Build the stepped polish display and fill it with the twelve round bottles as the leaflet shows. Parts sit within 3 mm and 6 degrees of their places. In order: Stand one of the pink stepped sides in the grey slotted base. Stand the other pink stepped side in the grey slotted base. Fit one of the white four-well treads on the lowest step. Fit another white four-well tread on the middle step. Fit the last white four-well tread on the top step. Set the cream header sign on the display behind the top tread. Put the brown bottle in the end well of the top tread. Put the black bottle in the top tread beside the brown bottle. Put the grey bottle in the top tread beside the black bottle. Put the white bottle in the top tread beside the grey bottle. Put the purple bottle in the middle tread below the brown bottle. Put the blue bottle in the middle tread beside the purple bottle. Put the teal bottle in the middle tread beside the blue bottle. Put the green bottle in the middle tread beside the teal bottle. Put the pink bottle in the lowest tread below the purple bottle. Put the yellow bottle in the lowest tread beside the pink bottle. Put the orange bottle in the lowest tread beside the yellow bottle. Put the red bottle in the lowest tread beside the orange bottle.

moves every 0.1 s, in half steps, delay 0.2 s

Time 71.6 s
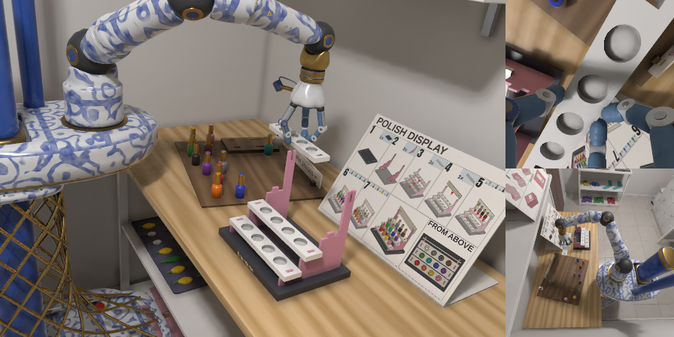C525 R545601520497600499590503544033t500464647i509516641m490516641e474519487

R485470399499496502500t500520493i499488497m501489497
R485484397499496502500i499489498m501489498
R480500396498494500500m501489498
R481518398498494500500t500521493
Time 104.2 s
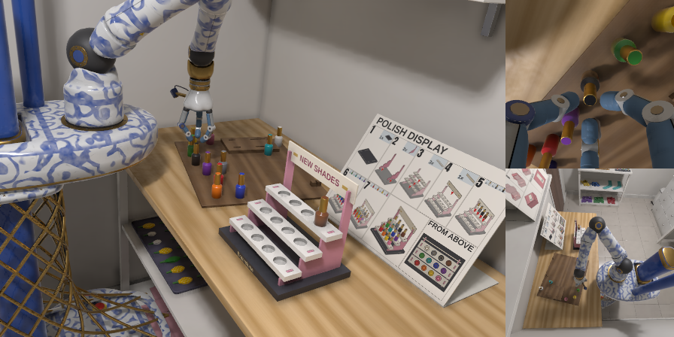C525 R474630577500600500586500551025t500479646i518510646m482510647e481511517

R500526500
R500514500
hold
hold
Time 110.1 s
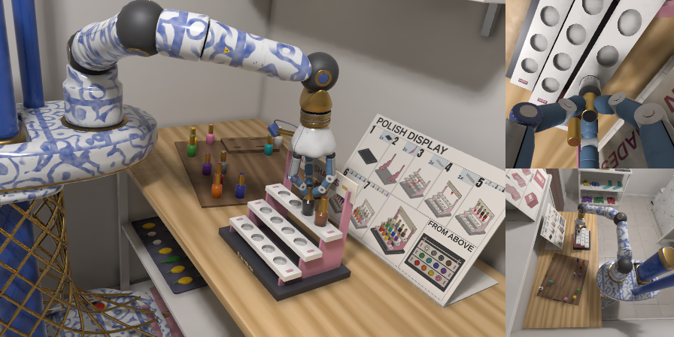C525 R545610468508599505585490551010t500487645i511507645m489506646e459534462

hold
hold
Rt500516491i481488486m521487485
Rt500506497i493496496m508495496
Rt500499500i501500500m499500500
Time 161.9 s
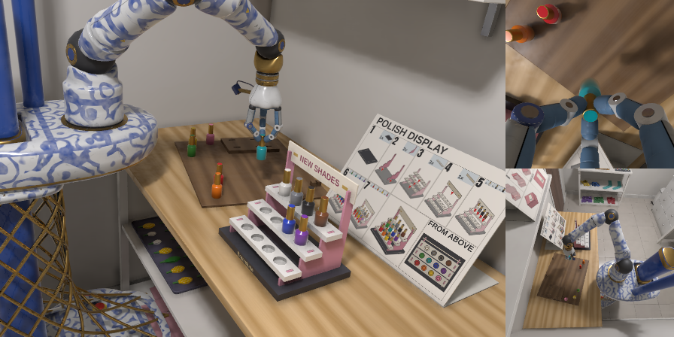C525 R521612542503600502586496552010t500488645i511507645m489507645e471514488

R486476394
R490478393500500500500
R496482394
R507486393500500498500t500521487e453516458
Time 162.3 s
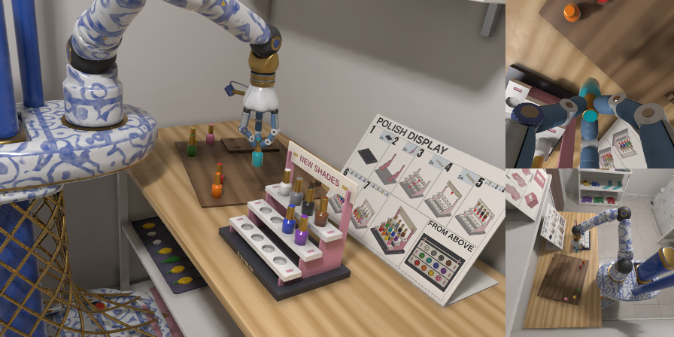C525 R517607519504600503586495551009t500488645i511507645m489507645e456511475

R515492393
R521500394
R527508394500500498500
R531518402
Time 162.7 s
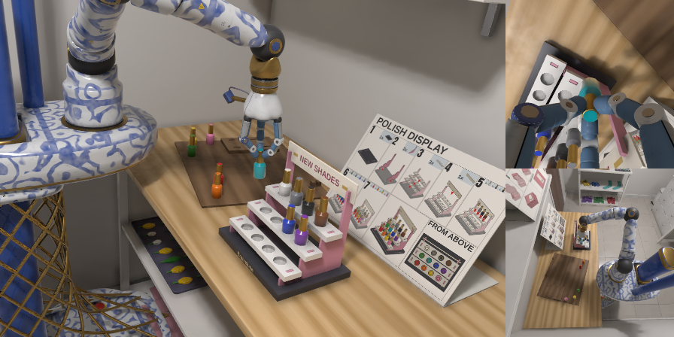C525 R519604495504600504586494551009t500488645i511507645m489507645e445514466

R535526415
R536534437
R531540466
R520532489
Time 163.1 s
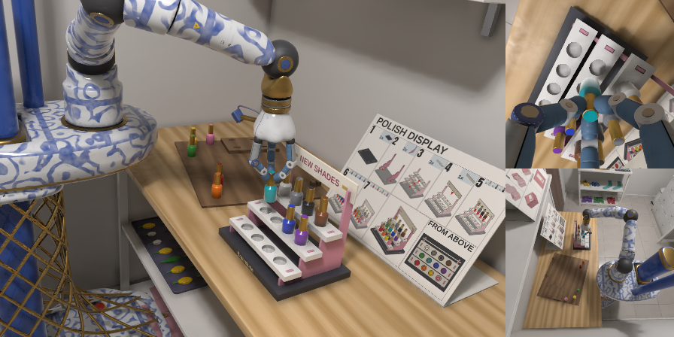C525 R525609475505600504586494551009t500488645i511507645m488507645e445522460

R510514500
Rt500519489i476486482m524486483
Rt500514492i481489487m519489488
hold
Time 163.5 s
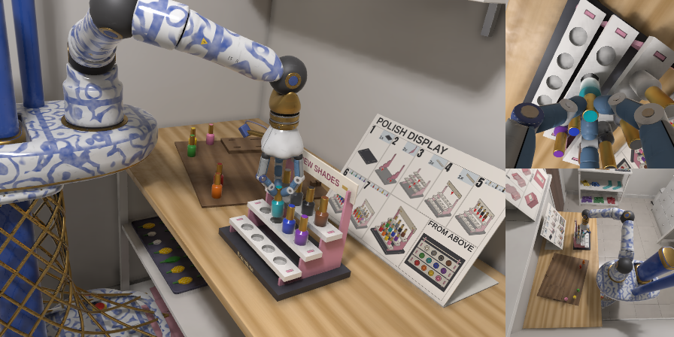C525 R529614472505600503586494551010t500488645i511507645m488507645e449527459

Rt500515492
R500500500
R500508500
R502514501
R502514501
R500512502
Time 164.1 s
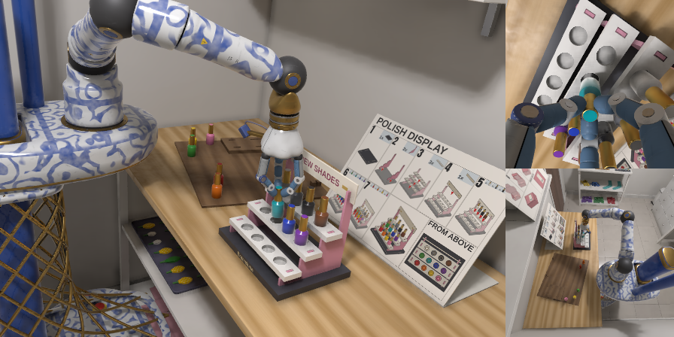C525 R529615472505600503586494551010t500487645i511507645m488506645e449527459

R500512500
R500510500
R500510500
R500510500
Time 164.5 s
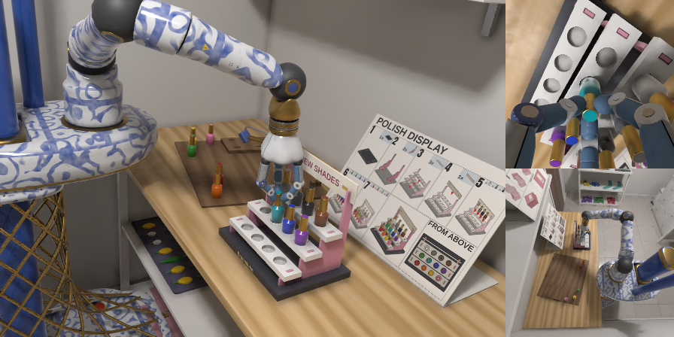C525 R529618473505600503586494551010t500487645i511507645m488506645e450529459

hold
hold
Rt500512494i485491491m515491491
Rt500504498i494497497m505497497
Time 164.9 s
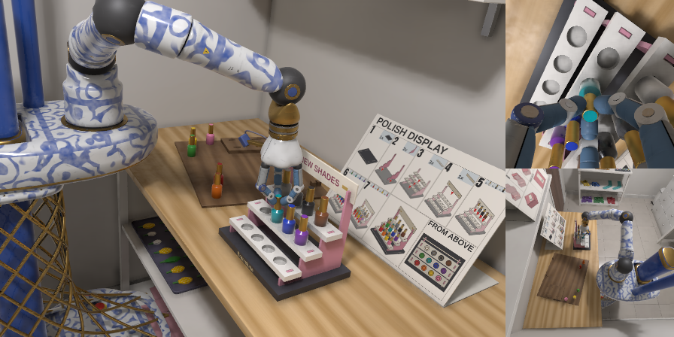C525 R529620472505600503586494551010t500488645i511507645m488506645e450529459

Rt500499500i501500500m499500500
Rt500499500i501500500m499501500
Rt500498500i501501500m499501500
Rt500498500i501501500m499501500
Rt500496500i503502500m497501500
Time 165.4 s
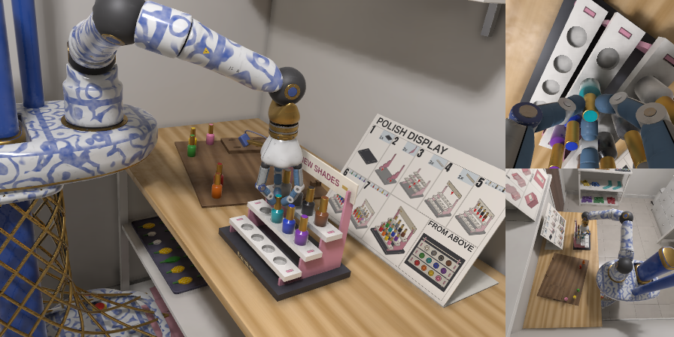C525 R529620472505600503586494551014t500486646i513508646m486508646e450530459

Rt500497500
Ri502501500
Rt500499500m499501500
Rt500498500i501500500m499501500
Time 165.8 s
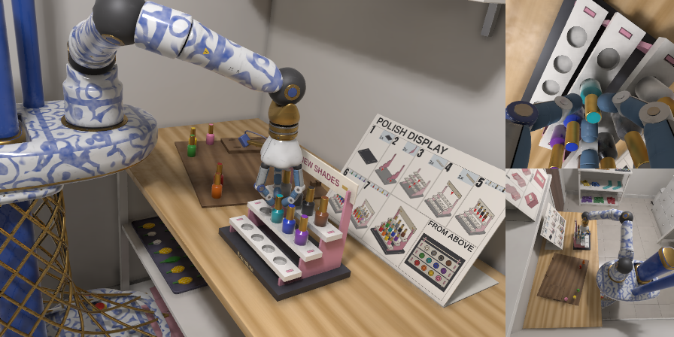C525 R529620472505600503586494551020t500482646i516509646m484509646e450530458

Rt500498501i501501501
Ri501501501m499501501
Ri501501501
Rt500499500i501500500
R500496500
R498476500
R496456501
R488454509
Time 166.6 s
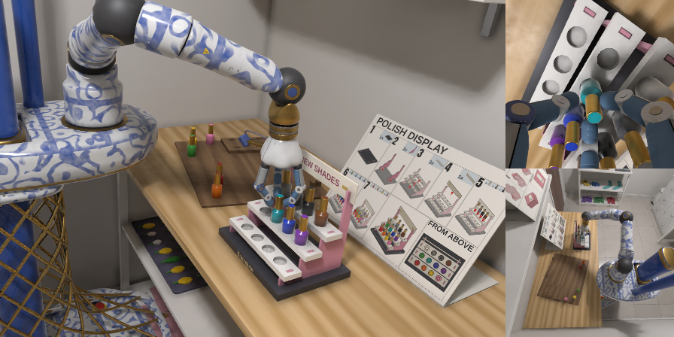C525 R529620472505600503586494551025t500479647i518510647m482510647e450529459

R479462524
R465476550
R454490573500500502500
R448500589
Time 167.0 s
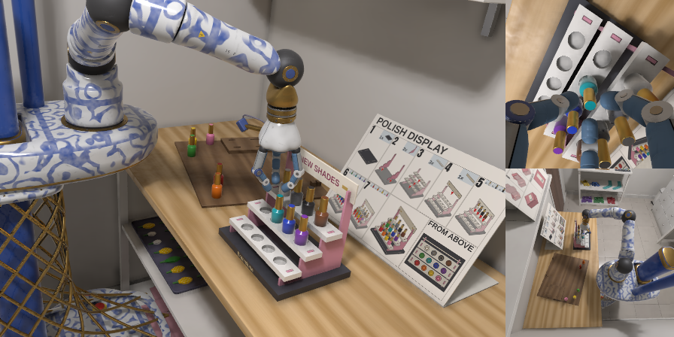C525 R526610476505600503586494551026t500479647i518510647m482510647e445522460

R447508595499500502500
R450510599
R453512600501500504500e514480523
R452512598e520484524
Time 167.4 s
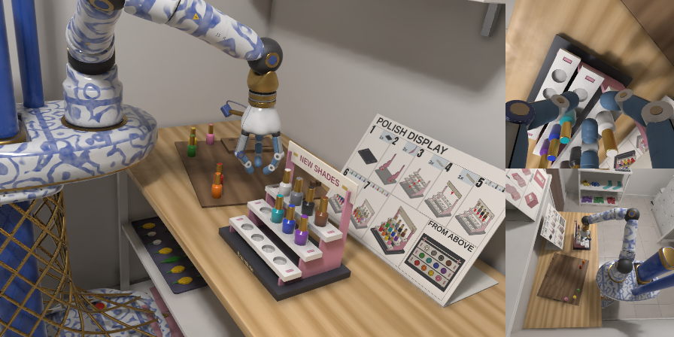C525 R516610493505600502586495551026t500479647i518510647m482510647e444515464

R452512598500500502500e524480531
R452512598500500502500
R452514598501500504500
R452512598
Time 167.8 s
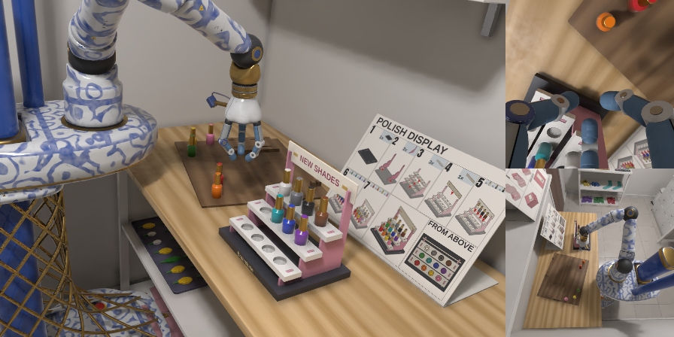C525 R506613515504600501586496551026t500479647i518510647m482510647e448510470

R452512598500500502500
R450512599
R452514598500500502500
R452514598e553502565
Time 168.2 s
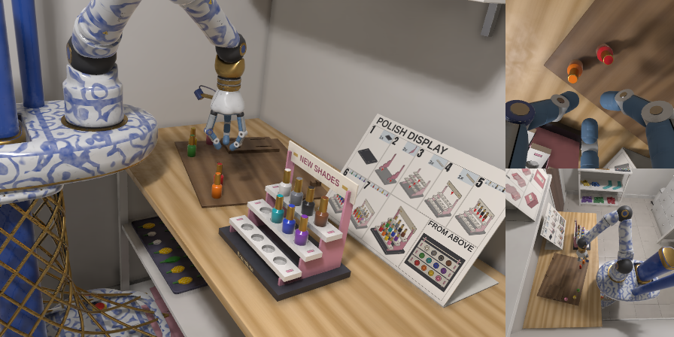C525 R496615536503600501586497551026t500479647i518510647m482510647e456505481

R452512596500500502500
R452512596501500504500
R452514598
R452516598500500502500
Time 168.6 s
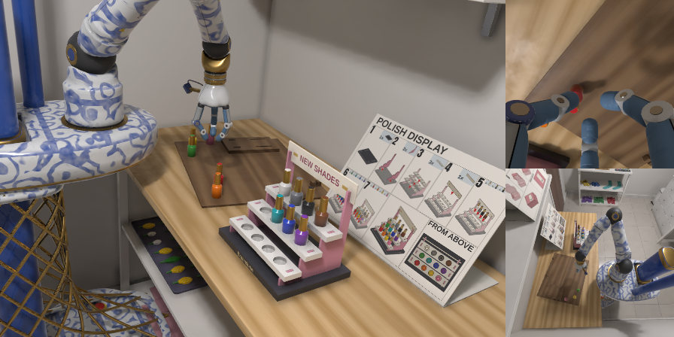C525 R486618558502600500586498551026t500479647i518510647m482510647e467504497

R452516596
R455518592
R461524582
R471532559
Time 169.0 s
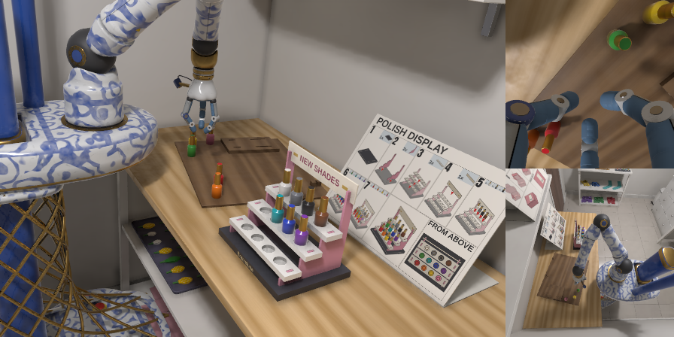C525 R474622582500600500586500551026t500479647i518510647m482510647e478508522

R483534533
R493520512
R499506502
hold
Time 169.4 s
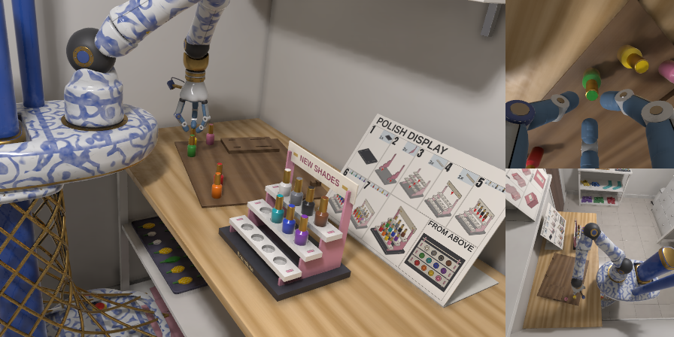C525 R468629593500600500586500551026t500479647i518510647m482510647e482512533

hold
R500516500
R500530500
R502532501e518530508
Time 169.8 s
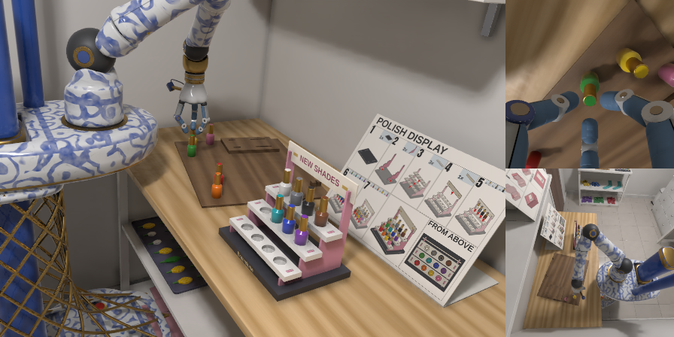C525 R468631593500600500586500551026t500479647i518510647m482510647e482513534

R500526500e519530501
R500514498
hold
hold
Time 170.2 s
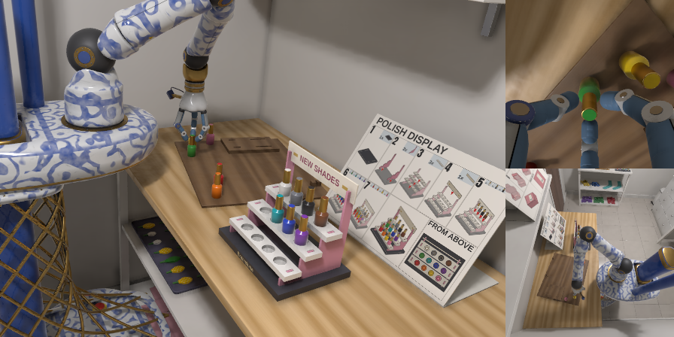C525 R469636593500600500586500551026t500479647i518510647m482510647e485518535

hold
Rt500505500i496498500m505497500
hold
Rt500505500i496498500m505497500
Rt500505500i496497500m504498500
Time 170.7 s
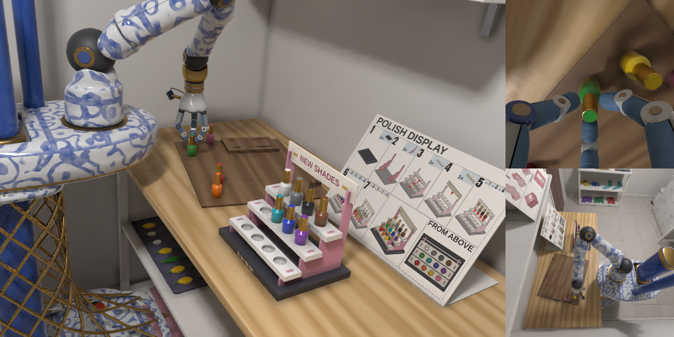C525 R468636593500600500586500551021t500481647i516509647m484509647e486518535

Rt500501500i499499500m502499499
Rt500507496i491495495m510494494
Rt500514492i481490488m519489487
Rt500518489i477487483m523486483
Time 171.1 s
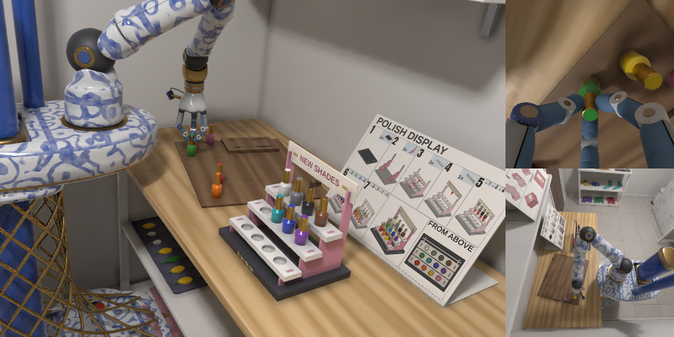C525 R468636593500600500586500551014t500485647i514508647m488507647e486518535

R501488498t500519489i475486482m525485482
R506468490t500521487i473485480m527484479
R516456471t500522487i472484479m528484478
R526454446
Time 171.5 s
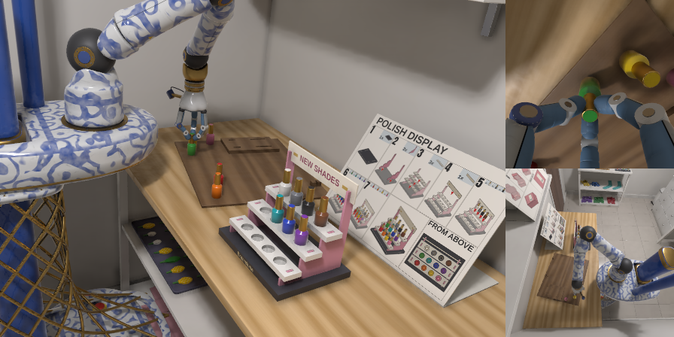C525 R469633592500600500586499551010t500487645i512507645m489506645e484516533

R536456427
R541460418
R544466413500500498500
R544468411
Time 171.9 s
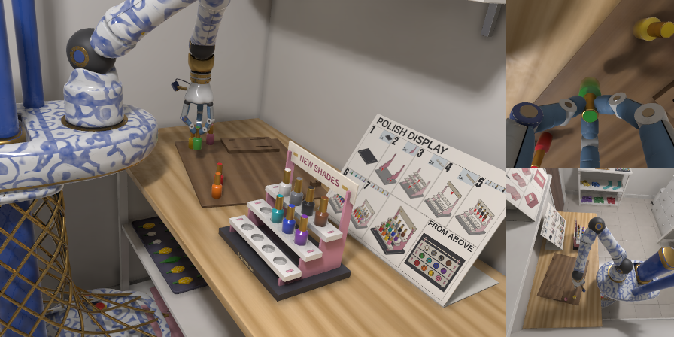C525 R476624578500600501586499551010t500487645i512507645m490506645e478508515

R544468411
R543470409500500500500
R543474407501500498500
R543478407
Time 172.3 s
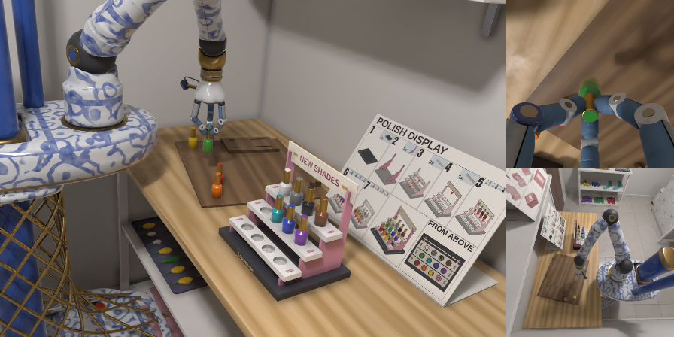C525 R485617561501600501586498551010t500487645i512507645m490506645e469505500

R543482407500500498500
R542486405
R542490405500500498500
R544490405e460522446
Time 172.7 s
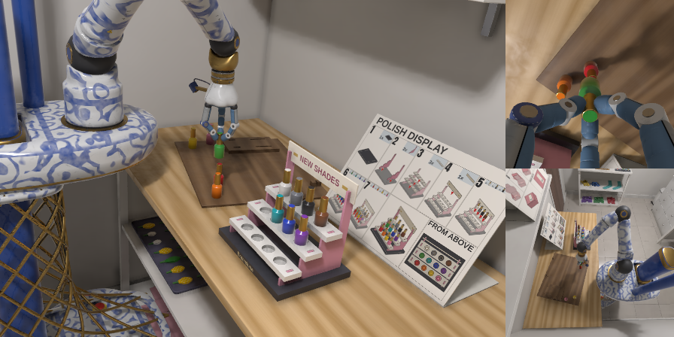C525 R494613540502600502586497551010t500487645i512507645m490506645e457504483

R544490405500500498500
R544492405500500498500
R542492405500500498500
R544492405
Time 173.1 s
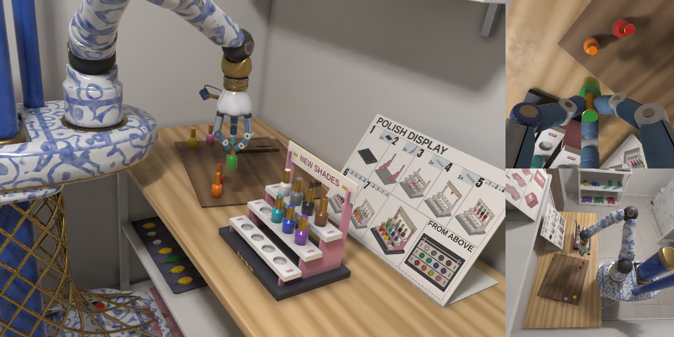C525 R504611516503600503586496551010t500487645i512507645m490506645e446510469

R544494405499500496500
R545496406
R546498412
R549504424
